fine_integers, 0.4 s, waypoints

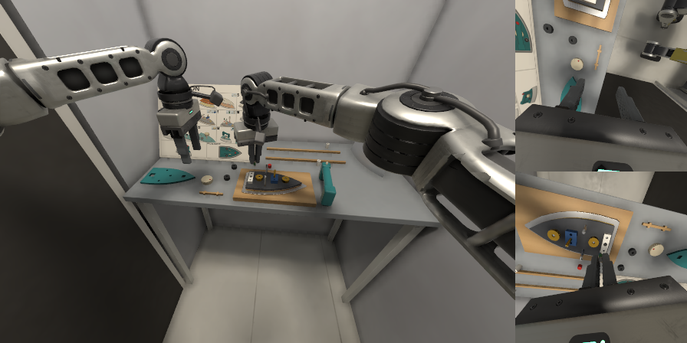R 567 56 115, 12 6 -99, -40 92 0, 7. L 500 217 172, 0 0 -100, -100 0 0, 58. Base. Camera 126 8 411, 79 7 -61, 9 -100 0
56690,5641,11534,-6161,29442,463,675,50045,21662,17244,22141,-22249,-23,5761,0,0,0

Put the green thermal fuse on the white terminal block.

56977,6952,8878,-7571,29113,559,643,50053,21660,17235,22136,-22244,-19,5761,-1,-1,0
